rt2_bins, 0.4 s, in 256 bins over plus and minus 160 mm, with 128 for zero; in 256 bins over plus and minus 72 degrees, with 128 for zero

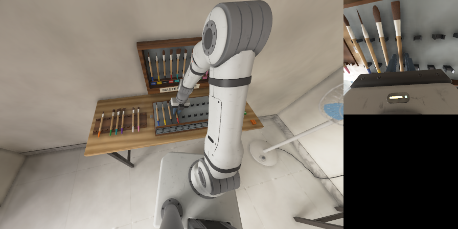R 437 159 23, -5 19 -98, 23 -95 -19, 22. Base. Camera -6 155 655, 55 4 -83, 8 -100 0

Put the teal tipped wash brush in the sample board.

0 128 128 134 128 128 128 203 128 128 128
